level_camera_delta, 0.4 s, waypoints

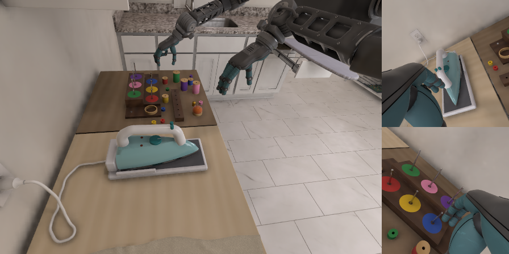R -107 446 984, -5 100 -2, -94 -6 -33, 64, tips 15 8 125, 23 87 126, 6 87 125, -10 40 65. L 165 313 555, 0 100 0, 91 0 41, 96, tips 15 12 123, 21 -106 124, 4 -106 125, -13 -107 122. Base. Camera 567, 4 68 73, 100 -6 0

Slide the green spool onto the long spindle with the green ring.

R555536523503500495499t500499500i500499500m500499500r500500501 L500500500500500500500 B500500500
